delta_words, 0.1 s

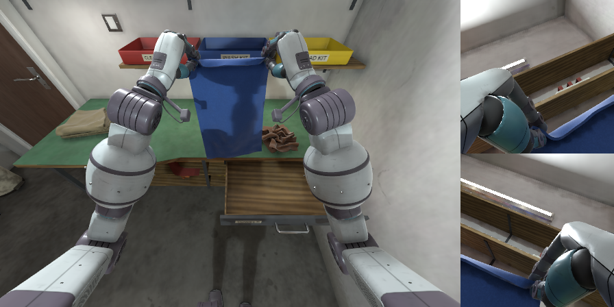R 113 155 522, -30 31 90, -9 -95 30, 0, tips 19 52 152, 29 68 155, 6 65 153. L -111 156 523, 29 32 90, -10 95 -30, 0, tips 20 -47 153, 30 -63 155, 6 -62 154. Base. Head 0 49. Camera 1464, 0 75 66, 100 0 0

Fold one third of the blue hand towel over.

R down 1 away 2 tipaway 0t506529486i500475489m501493496 L down 1 away 2 tipaway 0t505466485i499525488m501510495 B503500500
